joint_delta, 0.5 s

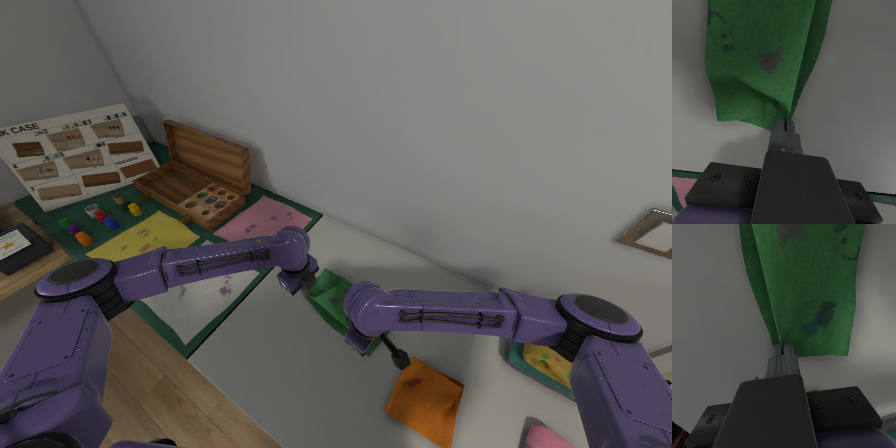R joints 71 30 86 121 -80 -110 72, 353 -42 828, 7 -5 -100, 81 -57 9, 2. L joints 74 44 89 107 -79 -93 -32, 473 130 828, 7 -5 -100, -82 57 -9, 2. Torso joints 737. Base. Head 6 46. Camera 130 8 1454, 69 7 -72, 10 -100 0

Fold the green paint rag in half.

R497495498498495502484498 L488521509521493495519498 B500500500
